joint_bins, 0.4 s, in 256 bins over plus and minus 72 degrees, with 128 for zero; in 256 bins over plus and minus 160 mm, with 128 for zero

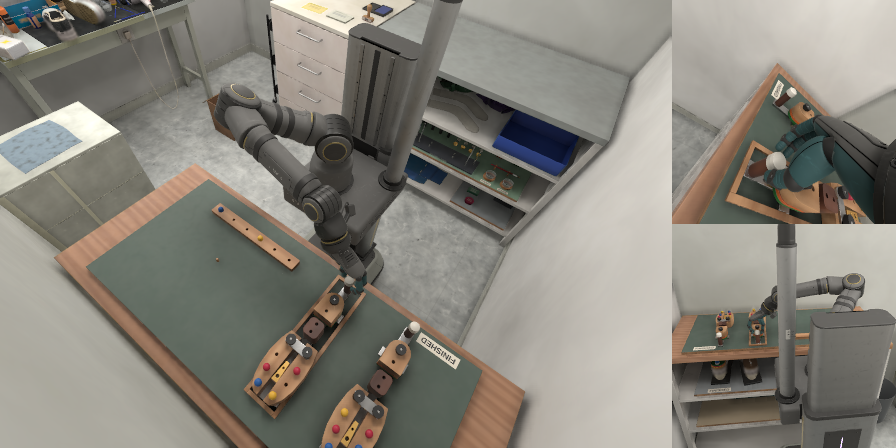R joints 48 64 99 131 -72 42 12, 325 260 83, 1 0 -100, 26 97 1, 28, tips 12 18 105, 18 59 105, 3 59 106. Torso joints 523. Base. Camera 630 386 773, -49 -30 -82, -59 80 7

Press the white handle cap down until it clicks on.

129 128 131 127 131 131 127 92 128 129 128 127 129 128 128 127 127 128 128 128 128
